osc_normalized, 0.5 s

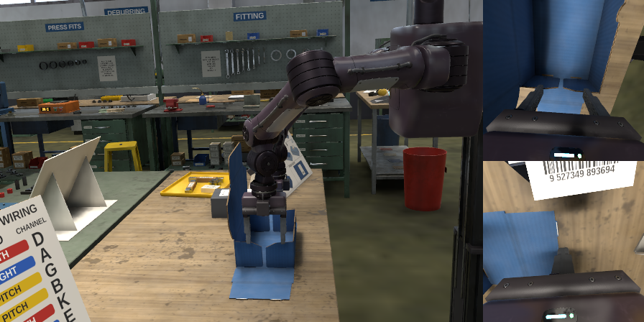R 471 -298 13, 0 -1 -100, 1 -100 1, 0. L 471 137 87, 0 0 -100, -100 -1 0, 79. Base. Camera 348 1326 575, 14 -96 -23, -99 -14 -5

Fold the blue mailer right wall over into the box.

[-0.002, 0.096, 0.256, 0.000, 0.000, 0.000, 0.99, 0.000, 0.000, 0.000, 0.000, 0.000, 0.000, -0.46, 0.000, 0.000, 0.000]
